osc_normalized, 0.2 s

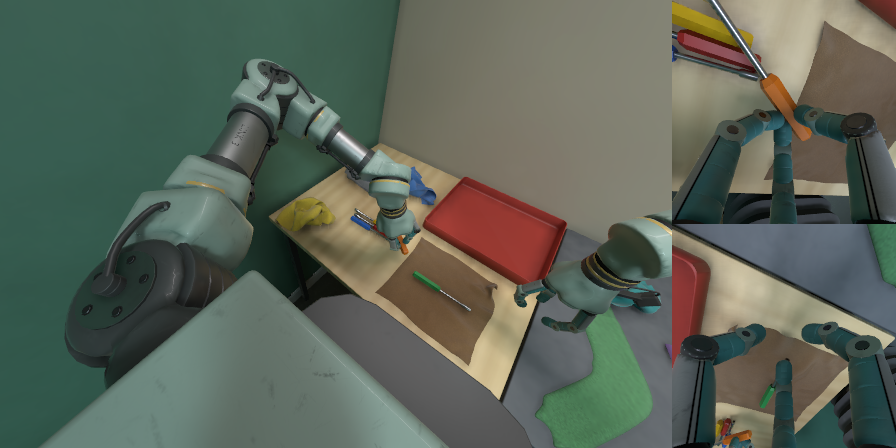R 492 -176 106, 0 0 -100, -99 16 0, 40, tips 0 -28 147, 24 14 147, -24 14 146. L 478 146 67, 22 -20 -96, 71 -64 29, 7, tips 0 19 146, 6 -5 147, -5 -5 147. Base. Camera 86 49 591, 49 41 -77, 64 -77 0

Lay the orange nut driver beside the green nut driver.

[0.000, 0.000, 0.000, 0.000, 0.000, 0.000, 0.44, 0.000, 0.000, 0.000, 0.000, 0.000, 0.000, 0.000, 0.000, 0.000, 0.007, -0.045, 0.012, -0.001, 0.000, -0.230, 0.94, 0.000, 0.000, 0.000, 0.000, 0.000, 0.000, 0.000, 0.000, 0.000, 0.000, 0.000, 0.000]
